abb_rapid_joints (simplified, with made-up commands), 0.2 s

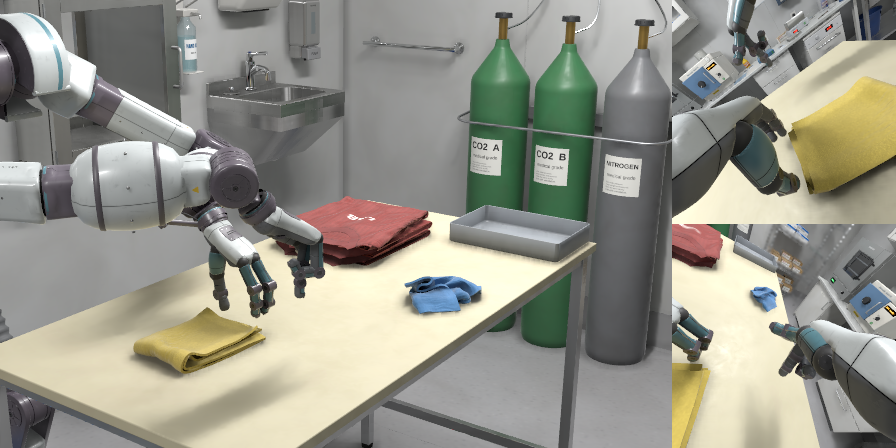R joints 100 14 -78 63 84 -56 -18, 883 122 155, 0 0 -100, 47 89 0, 0, tips 81 108 104, 24 72 157, 8 54 93. L joints 57 52 -51 120 22 -69 56, 680 207 49, 14 0 -99, -99 5 -14, 75, tips 21 -10 153, 30 -105 154, 6 -106 154. Torso joints 471. Base. Camera 1885 -1125 764, -56 77 -29, 81 59 0
T_ROB_R: MoveAbsJ [100.4,13.8,-77.6,63.0,84.5,-56.5,-17.8], v10, fine, tool0;
T_ROB_R: g_MoveTo 0.0;
T_ROB_R: Set_thumb [81.1,107.5,103.7];
T_ROB_R: Set_index [23.8,71.7,156.7];
T_ROB_R: Set_middle [8.3,54.4,93.5];
T_ROB_L: MoveAbsJ [56.8,52.3,-50.5,119.9,21.7,-69.1,56.1], v10, fine, tool0;
T_ROB_L: g_MoveTo 74.8;
T_ROB_L: Set_thumb [21.1,-10.5,153.0];
T_ROB_L: Set_index [30.1,-105.5,154.2];
T_ROB_L: Set_middle [5.7,-105.8,154.4];
Set_torso [471.5];
Set_base [0.0,0.0,0.0];

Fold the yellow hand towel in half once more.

T_ROB_R: Set_thumb [36.1,52.5,96.7];
T_ROB_R: Set_index [22.8,72.8,155.7];
T_ROB_R: Set_middle [8.3,54.4,93.4];
T_ROB_L: MoveAbsJ [56.8,52.3,-50.5,119.9,21.7,-69.1,56.0], v10, fine, tool0;
T_ROB_L: g_MoveTo 75.2;
T_ROB_L: Set_thumb [21.2,-10.2,153.0];
T_ROB_L: Set_index [30.1,-105.7,154.2];
T_ROB_L: Set_middle [5.7,-106.0,154.4];
Set_base [0.0,0.1,0.0];
